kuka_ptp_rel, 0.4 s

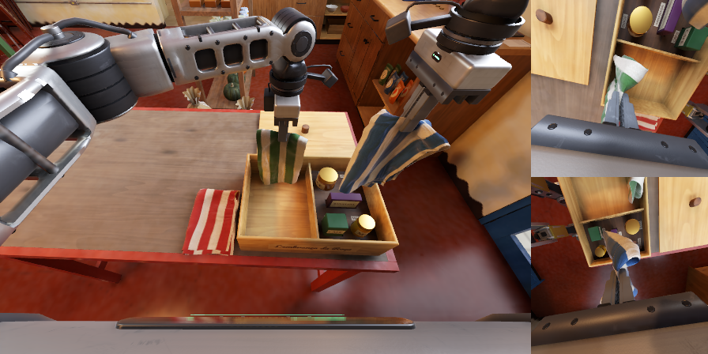R joints 124 58 -113 114 109 -89 -38, 390 -247 1118, 0 0 -100, 100 0 0, 3. L joints 87 3 -88 70 87 -90 -25, 478 -42 1010, 0 0 -100, -100 3 0, 4. Torso joints 478. Base. Head 0 54. Camera 113 0 1341, 58 0 -81, 0 -100 0

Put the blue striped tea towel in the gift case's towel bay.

R: PTP_REL {A1 0.03, A2 0.00, A3 0.02, A4 -0.06, A5 0.04, A6 -0.05, A7 -0.05}
R: GRIP(1.6)
L: PTP_REL {A1 -1.96, A2 1.69, A3 -2.12, A4 5.62, A5 -1.27, A6 2.42, A7 4.09}
L: GRIP(6.4)
